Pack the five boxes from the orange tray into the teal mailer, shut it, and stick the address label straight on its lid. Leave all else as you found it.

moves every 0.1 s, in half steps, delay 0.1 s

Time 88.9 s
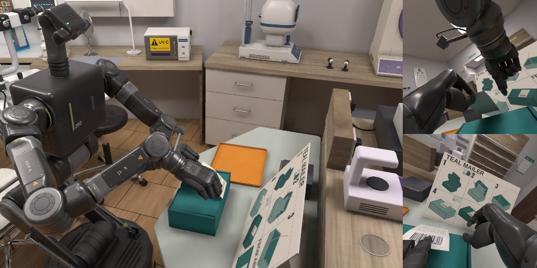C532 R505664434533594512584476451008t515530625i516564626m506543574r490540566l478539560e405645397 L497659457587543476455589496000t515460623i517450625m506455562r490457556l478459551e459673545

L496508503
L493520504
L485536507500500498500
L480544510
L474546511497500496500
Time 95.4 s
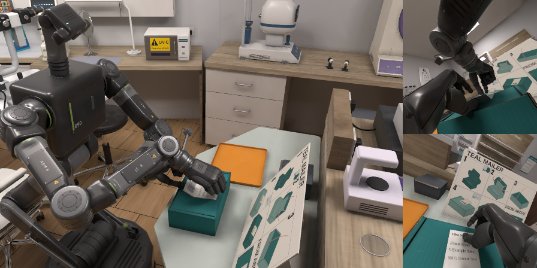C532 R511677452534593512584476452008t515530625i516564626m506543574r490540566l478539560e414652407 L486674460589540478458591495010t515472625i516439625m507456574r490460566l479460559e452681546

L493496504t501497499
L493496504t500496499
hold
L495498503
Lt500499500
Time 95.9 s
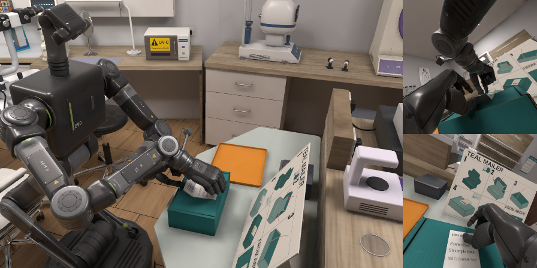C532 R510677452534593512584476452009t515530624i516564626m506543574r490540566l478539560e414652407 L484673460589540477458591494006t515469624i516439625m507456574r490460566l479460559e452681546

hold
Rt498493501
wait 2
L496498503
Rt498494501 L491496504
L479494508
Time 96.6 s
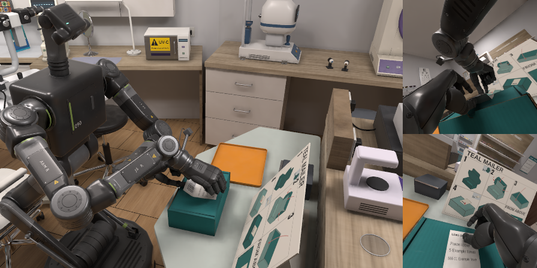C532 R510677452534593512584476452009t515530624i516564626m506543574r490540566l478539560e414652407 L484673460589540478458591494006t515468624i516439625m507456574r490460566l479460559e452681546

L473492518500502500500e491514514
L486482544504510507500e498516551
L510472571507518515500e520504592
L539464594511526522500e544480630
L559462601513530526500e554454650
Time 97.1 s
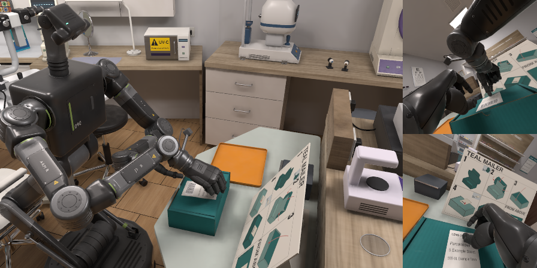C532 R510677452534593512584476452009t515530624i516564626m506543574r490540566l478539560e414652407 L484669472582549470450586504006t515468624i516439625m507456574r490460566l479460559e455682562

L571460602516534527500e550430661
L571460600516534527500e541410667
L569462601516534527500e525392666
L566464595514532528500e506382656
Rt499494501 L554470577511526522500
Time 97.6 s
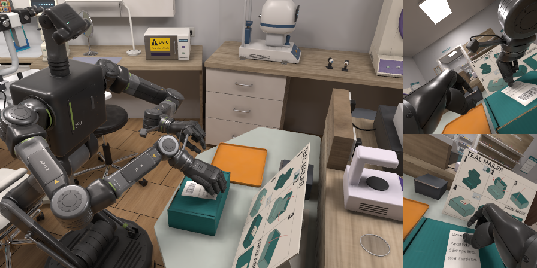C532 R510677452534593512584476452009t514530624i516564626m506543574r490540566l478539560e414652407 L499662494561568459437573528006t515468624i516439625m507456574r490460566l479460559e463665594

L537476554507520517500
L518488527
Rt500494501
L500500500
hold
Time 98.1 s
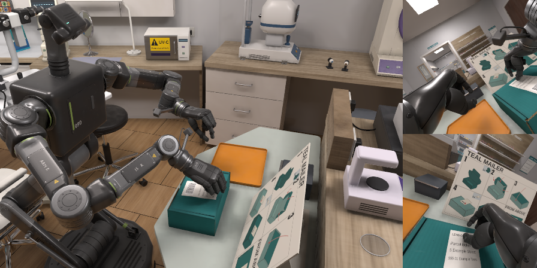C532 R510677452534593512584476452009t515530624i516564626m506543574r490540566l478539560e414652407 L505658503549575456435565539006t515468624i516439625m507456574r490460566l479460559e462650613

hold
hold
hold
Rt500494502 L498500498
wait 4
R496510501t501494501
R490508502
R478508504
R467506509t500492501
